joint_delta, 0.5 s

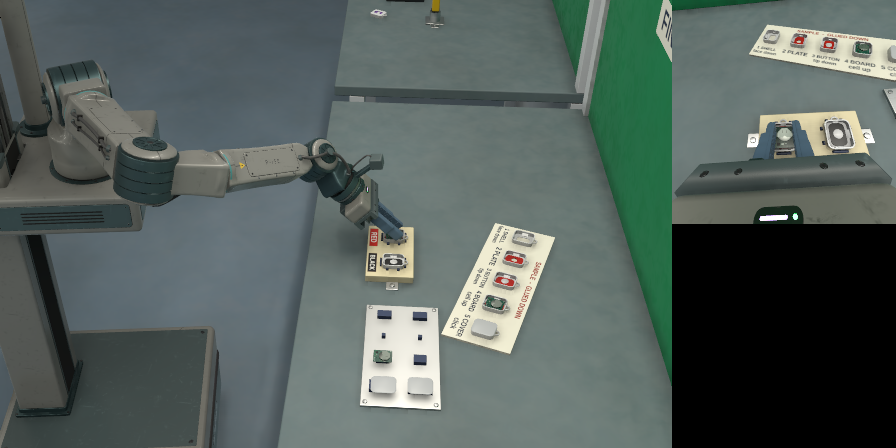R joints 67 84 73 108 -133 46 -111, 676 -164 42, 71 -6 -71, -9 -100 0, 22. Torso joints 524. Camera 493 -1566 1101, 4 80 -60, 100 -5 0

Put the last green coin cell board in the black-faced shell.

R537471515503539475466500
